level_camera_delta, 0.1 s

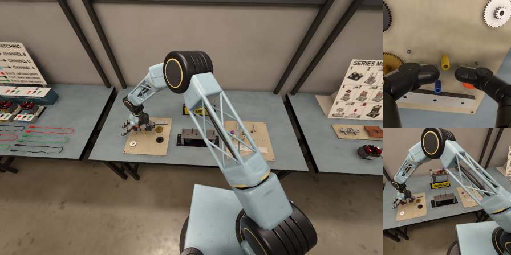R -322 878 586, -7 100 -1, -99 -7 -12, 19, tips 0 -22 158, 30 123 159, 0 20 160, -30 124 157. Base. Camera 1791, 0 82 57, 100 0 0

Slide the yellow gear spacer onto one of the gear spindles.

R500519501500500500501t500500500i500502498m500500500r500500501
